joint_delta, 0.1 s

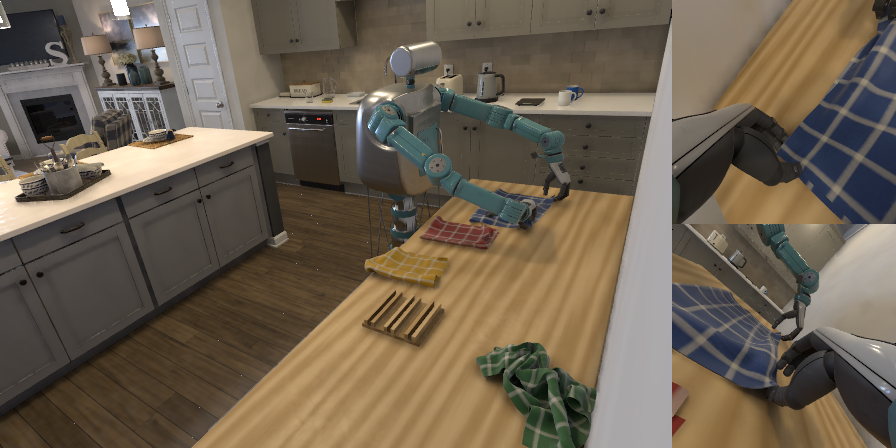R joints 61 17 -40 22 111 -78 -102, 578 -154 886, 5 47 -88, 15 87 48, 28, tips 15 25 124, 21 68 125, 4 68 125. L joints 75 17 -81 50 73 -60 14, 603 127 884, -31 2 -95, -89 35 30, 28, tips 15 -25 124, 21 -68 125, 4 -69 125. Torso joints 356. Base. Camera 883 -1659 1616, -56 71 -43, 81 57 -11

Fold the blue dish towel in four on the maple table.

R503501500496500497500501t500500500i500500500m500500500 L502500501499501498498499t500500499i500499500m500499500
